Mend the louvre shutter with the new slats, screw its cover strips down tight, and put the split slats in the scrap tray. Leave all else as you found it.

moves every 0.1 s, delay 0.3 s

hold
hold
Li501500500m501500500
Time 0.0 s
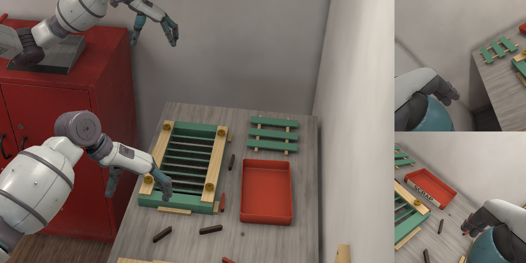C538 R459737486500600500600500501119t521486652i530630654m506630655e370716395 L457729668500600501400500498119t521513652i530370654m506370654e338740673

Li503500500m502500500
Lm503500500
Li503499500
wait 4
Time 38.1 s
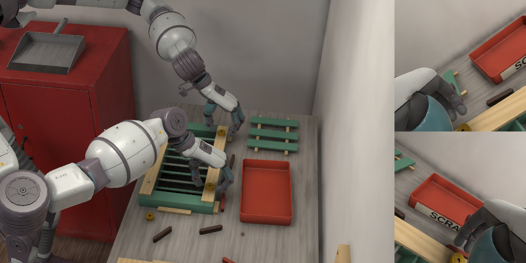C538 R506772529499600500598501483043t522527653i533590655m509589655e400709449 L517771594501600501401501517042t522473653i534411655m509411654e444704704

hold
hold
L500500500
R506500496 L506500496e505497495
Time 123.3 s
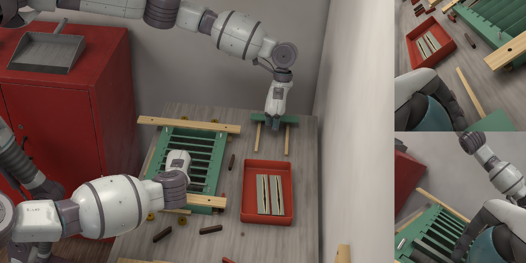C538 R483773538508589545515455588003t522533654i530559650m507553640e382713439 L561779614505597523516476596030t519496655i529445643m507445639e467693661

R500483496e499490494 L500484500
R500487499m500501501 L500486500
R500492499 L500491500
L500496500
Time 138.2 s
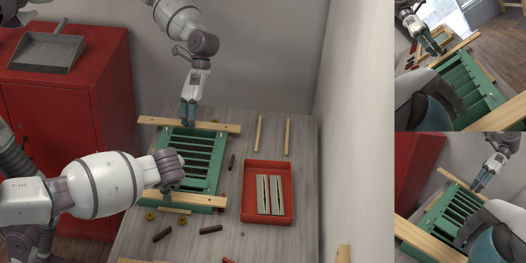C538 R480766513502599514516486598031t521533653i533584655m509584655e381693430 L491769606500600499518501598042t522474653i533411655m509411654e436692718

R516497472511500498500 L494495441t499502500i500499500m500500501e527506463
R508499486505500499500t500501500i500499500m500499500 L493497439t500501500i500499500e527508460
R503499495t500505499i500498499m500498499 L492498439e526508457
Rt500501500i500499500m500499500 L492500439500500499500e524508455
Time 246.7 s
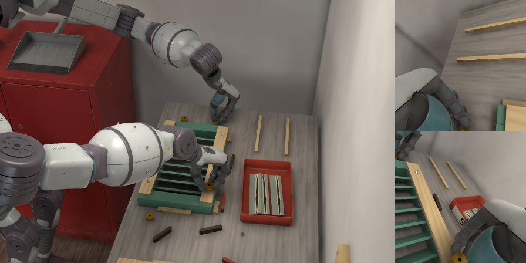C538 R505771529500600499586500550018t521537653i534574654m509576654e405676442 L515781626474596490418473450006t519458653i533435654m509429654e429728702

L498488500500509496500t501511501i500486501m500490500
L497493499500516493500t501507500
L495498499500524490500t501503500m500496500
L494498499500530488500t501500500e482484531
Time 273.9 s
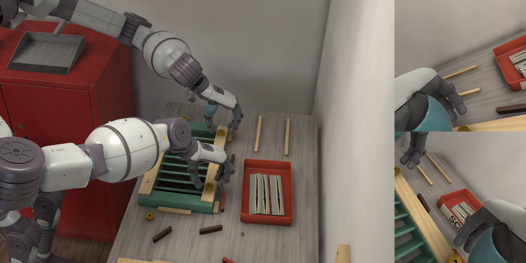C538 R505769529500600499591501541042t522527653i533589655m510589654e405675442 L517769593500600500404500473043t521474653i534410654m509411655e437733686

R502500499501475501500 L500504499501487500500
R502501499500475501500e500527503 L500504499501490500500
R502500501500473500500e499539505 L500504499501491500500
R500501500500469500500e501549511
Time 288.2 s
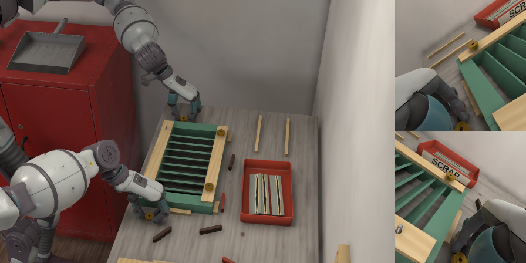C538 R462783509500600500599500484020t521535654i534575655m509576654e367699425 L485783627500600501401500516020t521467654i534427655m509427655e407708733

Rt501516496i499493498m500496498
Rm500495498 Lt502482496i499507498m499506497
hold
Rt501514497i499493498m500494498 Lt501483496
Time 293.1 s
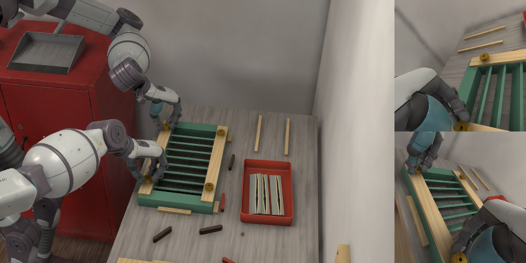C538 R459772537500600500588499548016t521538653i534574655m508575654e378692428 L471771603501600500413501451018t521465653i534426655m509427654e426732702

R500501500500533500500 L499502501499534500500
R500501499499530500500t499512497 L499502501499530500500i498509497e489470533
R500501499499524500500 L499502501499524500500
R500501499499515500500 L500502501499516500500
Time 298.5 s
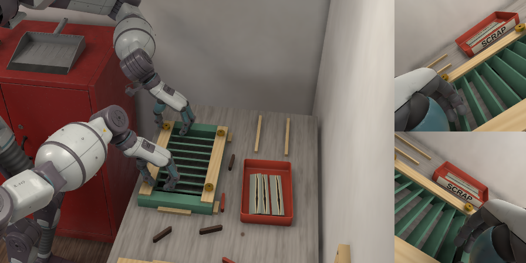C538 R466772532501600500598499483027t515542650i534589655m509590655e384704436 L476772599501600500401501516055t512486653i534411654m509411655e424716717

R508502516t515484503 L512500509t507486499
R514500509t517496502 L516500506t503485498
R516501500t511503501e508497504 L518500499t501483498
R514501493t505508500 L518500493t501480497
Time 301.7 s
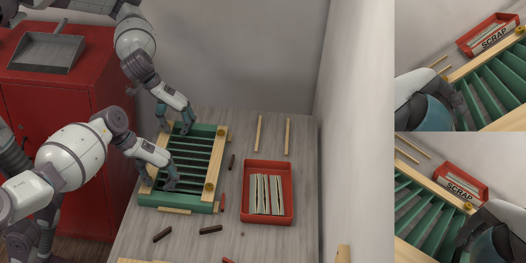C538 R466772532501600500598499483034t513535651i534589655m509590655e384704436 L476772598502600499401502516035t532465652i534411654m509411655e424716717

R484500507t510496501 L485501507t488508501
Rt504503500 Lt494499500
Rt500506500 Lt497495499
Lt500494499
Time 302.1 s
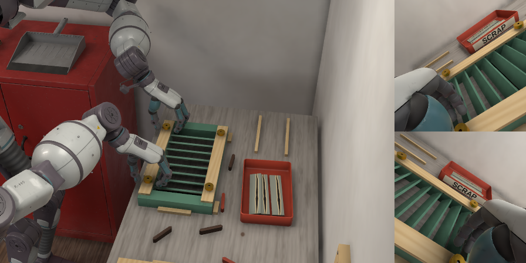C538 R459772537501600500599499483049t521520654i534589655m509590655e384706436 L471772603502600499401502516048t524479654i534411654m509411655e421715721

hold
hold
hold
R499499500 L499500501
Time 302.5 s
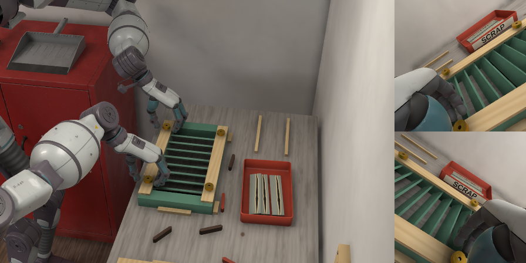C538 R459773536500600500599499483043t521526654i534589655m509590655e384706436 L471772602501600500401501516043t521474653i534411654m509411655e421715721

hold
hold
hold
R514501504 L513501502
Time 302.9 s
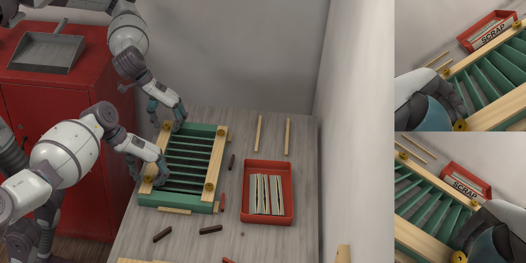C538 R459772536501600500599499483043t521526654i534589655m509590655e384706436 L470772602501600500401501516043t521474653i534411654m509411655e421715721

R526502507 L526501504501500500500
R528502507 L528500505
R521501503t500503499 L521500503t500497500
R516500497t500508499e507496503 L516500499t502491499
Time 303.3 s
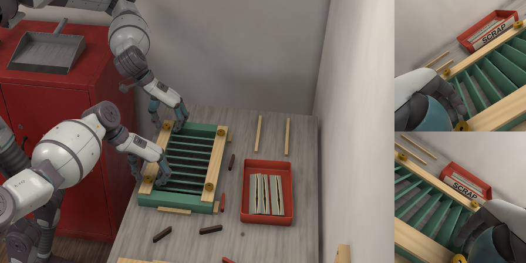C538 R463773538500600500599500483045t521524654i534589655m509590655e387707438 L475772603501600500401501516045t522476653i534411654m509411655e422715720

R514501492t499511498 L514500493t503488499
R512501487t498515498 L512501489t504484499
R508501484t495516498 L508501485t507484499e509505488
R501501483t494512498 L500501484t508488499
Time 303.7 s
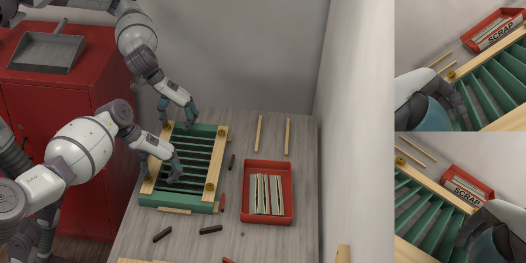C538 R470772539500600500599500483052t525517654i534589655m509590655e391706440 L481772604501600501401501516051t516482653i534411654m509411655e423714719

R494501484t491507499 L494501485t509494500
R488501490t494501500 L488501489t507500500
R485500495t496497500 L486500494t505504501
R485501502t498493501 L485501501t502507502
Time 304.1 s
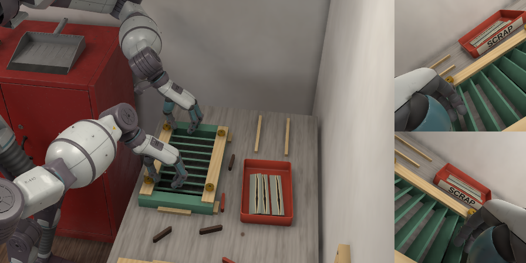C538 R471773533500600500598500483034t521535652i534589655m509590655e387704438 L483772599501600501401501517033t521464652i534411654m509411655e426716715

R487501506t499490501 L486501506t499510502
R491501506t503487502 L490501510t496512502
Rt506484503 L493501514t492516502
Rt507485503 L498501516t489516502
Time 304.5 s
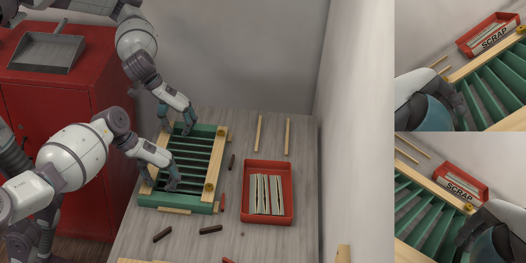C538 R467773532501600500599499483030t515539650i534589655m509590655e384705436 L478772597502600500401501516030t530461651i534411654m509411655e425718715

Rt509485503 L504501517t487517502
Rt510486502 L511501516t486513501
Rt510489502 L515502512t484504500
Rt511492501 L517500503t484492498e505495500
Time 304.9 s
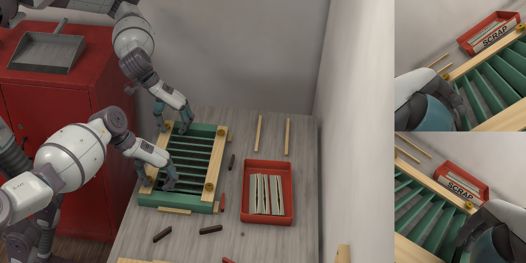C538 R465773532501600500599499483041t516529652i534589655m509590655e384705436 L476772601501600500401501516048t534479654i534411654m509411655e423716718

Rt512496501 L515500496t489487498
Rt512500501 L511500490t495484499
Rt510505500 L507500487t501482499
Rt506509500 L501500486t506484500
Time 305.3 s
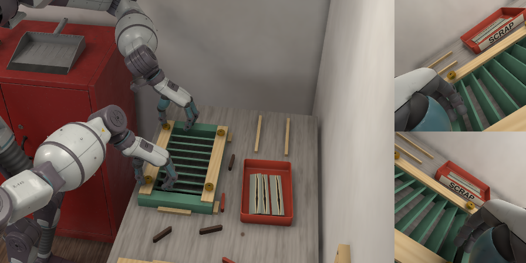C538 R465773533500600499599500484053t520516654i534589655m509590655e384705436 L481772604501600501401501516057t513488653i534411654m509411655e424714719

Rt504511500 L495500487t509489500
Rt504513499 L489501489t510495501
Rt503515499 L486501494t511501501
Rt503516498 L486502500t510506502
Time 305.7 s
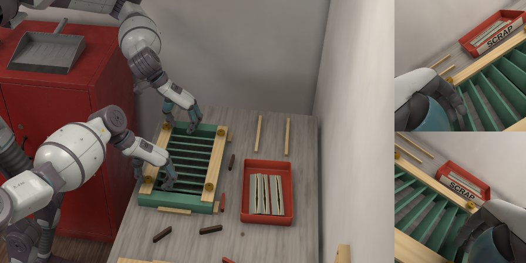C538 R465773533500600500599500484054t524516654i534589655m509590655e384705436 L482772599501600501401501516035t511466651i534411654m509411655e426717715

Rt503517498 L486502505t508511502
Rt502518498 L489503510t504516503
Rt502518498 L492503514t500521504
Rt502519497 L498503516t493524504
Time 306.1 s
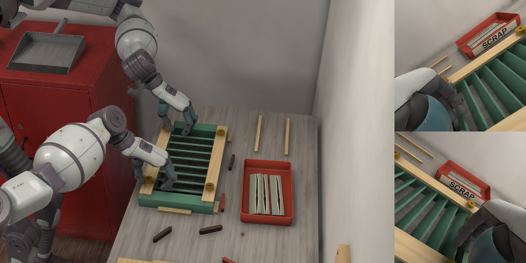C538 R464773533500600500599500484050t523519654i534589655m509590655e384705436 L478772598502600500401502516026t526457650i534411654m509411655e425718715

Rt502520497 L504504517t490524503e494488512
Rt502520497 L510504515t483521502
Rt502520496 L516502511t481510500
Rt502521496 L516501502t485498499
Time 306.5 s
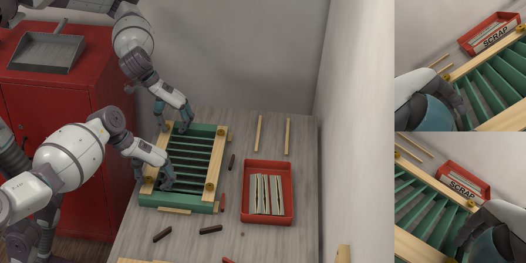C538 R464773533500600500599500483047t523522654i534589655m509590655e384705436 L476772601501600500401501516046t538477654i534411654m509411655e423715719

Rt503521496 L515501495t489491499
Rt504521496 L511501489t494487499
Rt504522496 L507500487t499485500
L504500490t506484500
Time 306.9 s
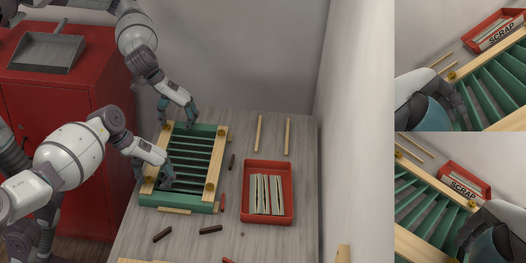C538 R464773534500600500599500484046t521523654i534589655m509590655e384705436 L481772604501600501401501516059t515490653i534411654m509411655e424714719

Rt504523495 Lt511486501
Lt513490500
Rt504524495 Lt513494500
Lt512498500
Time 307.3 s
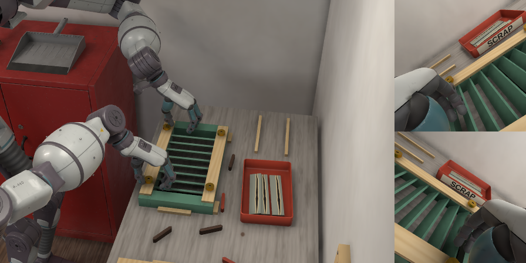C538 R464773533500600500599500484046t521524653i534589655m509590655e384705436 L483772601501600501401501517042t510473652i534411654m509411655e426715716

Rt506523495 Lt509502501
Rt507523496 Lt506504501
R505498503 Lt502505501
R504498508t508522496e509500505 Lt500506501
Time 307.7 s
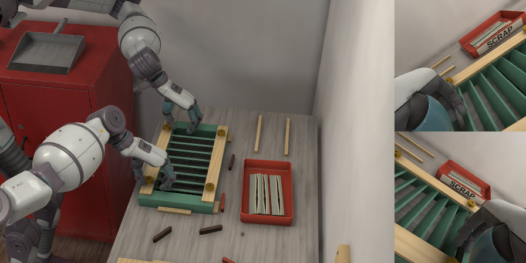C538 R464773533500600500599500483043t519526653i534589655m509590655e383705436 L483772600501600501401501516035t524466652i534411654m509411655e426716716

R506498513t509522495 Lt499508501
R509498515 Lt498509501
R510498514t515520496 Lt498509501
R509498511t519521496 Lt497510502
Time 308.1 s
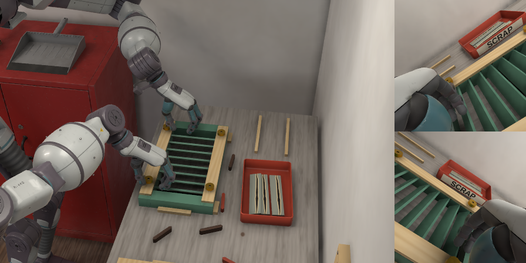C538 R463773534500600499599500484041t514528653i534589655m509590655e385705437 L483772600501600501401501516036t526467652i534411654m509411655e426716716

Rt521524496 Lt497511502
R508498505t520526495 Lt496512501
Rt514527494 Lt495513501
Lt494513501
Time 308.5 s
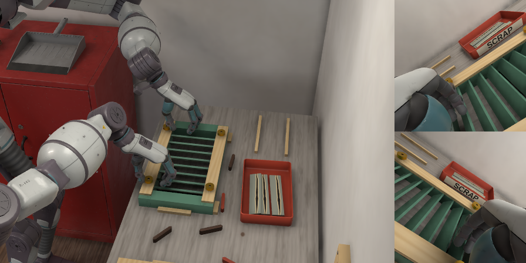C538 R464773538500600499599500484046t520523654i534589655m509590655e387706438 L483772599502600500401502516038t525468653i534411654m509411655e426716716

Rt505524494 Lt493513501
R507499501t504524494 Lt493514501
R512499502t503523494 Lt493514500
R516499503t502524494 Lt493514500
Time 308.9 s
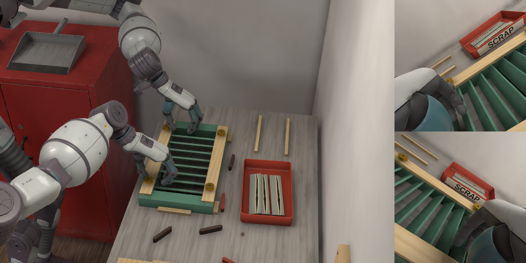C538 R464773538499600500599501484042t528527653i534589655m509590655e388706439 L483772599502600500401502516039t524470653i534411654m509411655e426716716

R515499502t502525494 Lt493515500
hold
Rt504531493 Lt494516500
Rt504533493 Lt495516501
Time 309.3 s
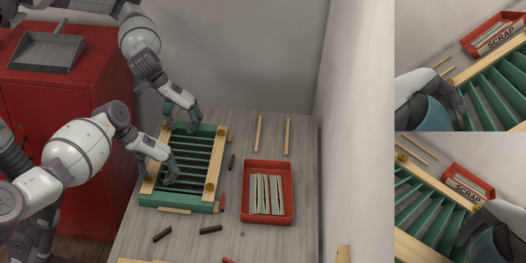C538 R466773539499600500599501484049t524520654i534589655m509590655e390707440 L483772599502600500401502516040t521471653i534411654m509411655e426716716

Rt504534492 Lt496517501
Rt504535492 Lt497517501
Rt504536491 Lt498517501
R507498500t504537491 L499502501
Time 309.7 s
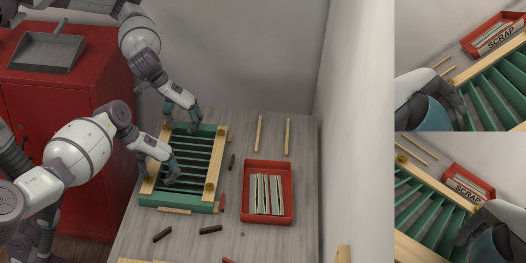C538 R467773539499600500599501484049t523520654i534589655m509590655e390707440 L484772600502600500401502516040t519471653i534411654m509411655e426716716

R500497503t504538491 L502501501t499517501
R494495506t504538490 L504498500t499517501
R496489505t505536490e503496500 L503492500
R500484502t505530491e504491499 L496488500
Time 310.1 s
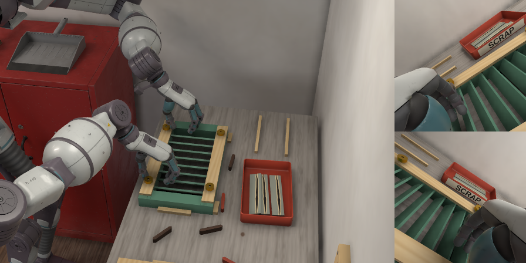C538 R466773540499600500599501483045t521524654i534589655m509590655e390707440 L484772600502600500401502516043t520474653i534411654m509411655e426716716

R494489495t500498501 L478491504t500509500
R486495489500498500500t496476508 L461496506500498500500t501505500e490497511
R485498488500489500500t496472508 L460499506500490500500t502495499
R489499492500478500500t497479505 L473500504500479500500t502489499
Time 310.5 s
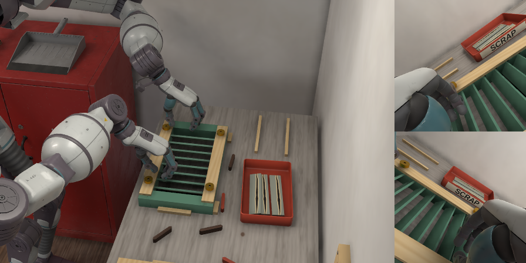C538 R464769541500600500599500483013t526557645i534589655m509590655e390705439 L483768600502600500401501516054t519485654i534411654m509411655e426715717

R496501496500465500500t499489501e477474479 L488505501500465501500t502488499
R500502498500457501500e481468480 L497507500501458501500
R502501499501456501500 L501507499501464501500
R500500499501458501500 L500506499501473500500
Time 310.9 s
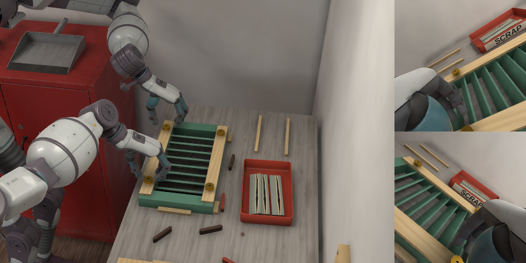C538 R459769537500600499599500511041t521528654i534589655m509590655e381699432 L470768602502600499401502489047t521477653i534411654m509411655e425721714

R499498500501462500500e503469494 L500504500501483500500
R500498500501466500500
R501499500501469501500e516469502
R502500500501470501500 L501500500501500500500
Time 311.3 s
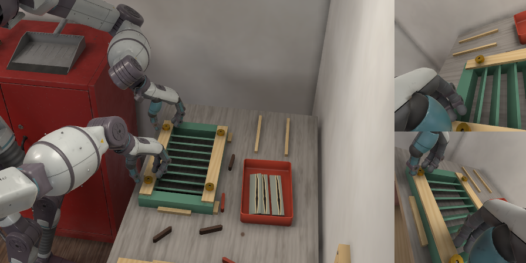C538 R459769537501600498577501564043t521527653i534589655m509590655e378687427 L470771602501600499413501451043t521474653i534411654m509411655e427733701

R502500500501470501500
R501500500501470501500 L500500500
R501500501500469501500e512515509
R501500501500464501500e512535513
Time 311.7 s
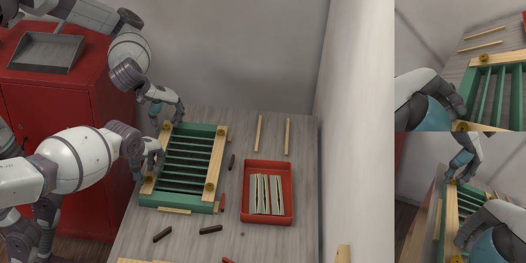C538 R459769537501600499543500590043t521526653i534589655m509590655e384677428 L471771602501600500414501449043t521474653i534411654m509411655e427733700

R500501501500458501500e518536518
R500503501500453501500
R501504501499452501500
R501506501499458502500
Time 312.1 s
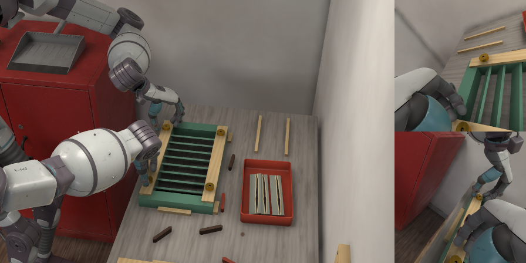C538 R459769537501600500495501600043t521526653i534589655m509589655e389687433 L470771602501600501414501449043t521474653i534411654m509411655e427733700

R501506502499467502500e530503524
R500504501499481501500e519499515
R500502500499492500500
hold
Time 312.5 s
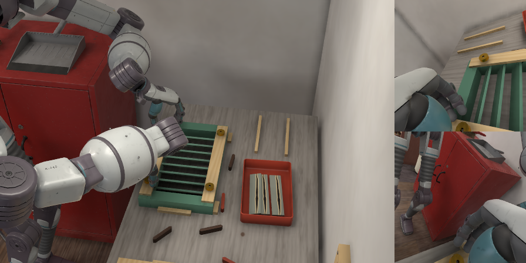C538 R460771537501600500441500581043t521526653i534589655m509590655e401691443 L471771602501600501414501449043t521474653i534411654m509411655e427733700

hold
R500500501
hold
hold
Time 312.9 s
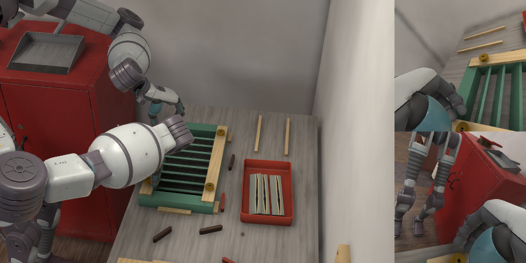C538 R459771537501600500435501576043t521526653i534589655m509590655e404691444 L471771602501600500414501449043t521474653i534411654m509411655e427733700

L501500499
hold
hold
hold
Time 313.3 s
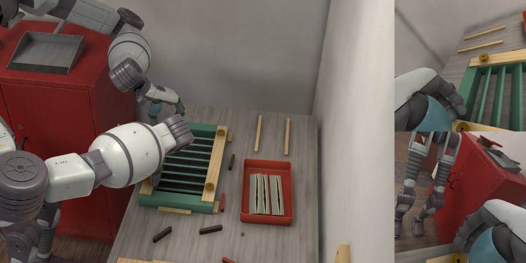C538 R459771537501600500435501576043t521526653i534589655m509590655e404691444 L471771602501600500414501449043t521474653i534411654m509411655e427733700

R501501499t500504500i500497500m500496500 L499502501t500499500i500502500m500503500
R501503498t500506500i500494500m500494500 L498504501t500497500i500504500m500505500
Rm500494500 Li500504500m500505500
R500501499500502500500t500504500i500494500m500494500 L499501500500501500500t500496500i500504500m500505500
R500500500500510500500t500504500i500494500m500494500 L500500499500510500500t500496500i500504500m500505500
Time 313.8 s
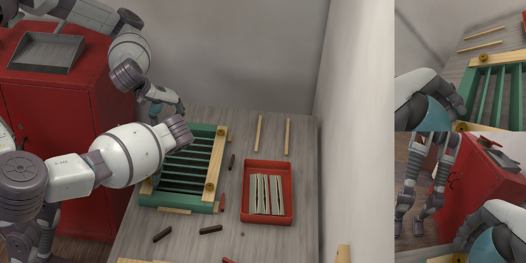C538 R460772536501600500435501576037t521529653i534587655m509586655e404691445 L471772602501600500414501449040t521473653i534413654m509413655e427733700

R500500500500521500500i500494500m500494500 L500500500500520500500t500496500i500504500m500505500e498479523
R499500500501535500500t500504500i500494500m500494500 L500500501500534500500t500496500i500504500m500505500
R499500499501546499500t500504500i500494500m500494500e463495472 L500500501500544500500t500496500i500504500m500505500
R499500499501548499500t500504500i500499500m500494500 L499499501499548500500t500496500i500504500m500505500
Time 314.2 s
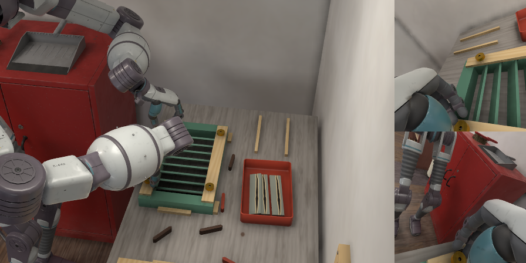C538 R460772536500600499447501585025t522534653i534579655m509579655e401692442 L471772602501600501408501461030t521469653i534418654m509420654e427730704

R500499499501545499500t501504499i499498499m500497499 L499499501499548501500t500496500i500504500m500504500e484453545
R500500500501541499500t502513497i499494498m499492496 L500499501498548501500t500496500i500504500m500502500
R500501500501537499500t503522493i498489496m498488493 L501499500498548501500t500496500i499500500m500500499
R499501500501533499500t503525492i498488496m499488494 L500500500498545501500t500494498i499503499m500503498
